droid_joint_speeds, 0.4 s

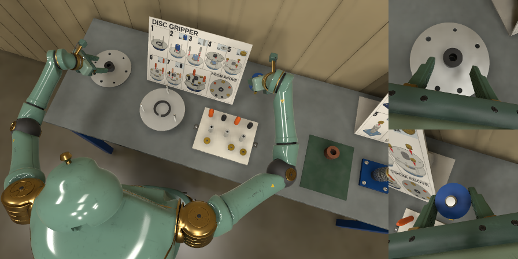R joints 71 56 -50 76 -129 88 -36, 622 -418 1045, 47 18 -86, 37 -93 1, 55. L joints 59 35 -42 64 -131 77 -55, 661 270 935, 43 -41 -81, -70 -71 -2, 65. Torso joints 350. Base. Camera 106 -219 2007, 28 3 -96, 13 -99 1

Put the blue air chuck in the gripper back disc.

[0.10, -0.01, -0.08, 0.72, -0.30, 0.28, 0.72, 0.58, 0.00, 0.00, 0.00, 0.00, 0.00, 0.00, 0.00, 0.41, 0.000, 0.000, 0.000, 0.000]
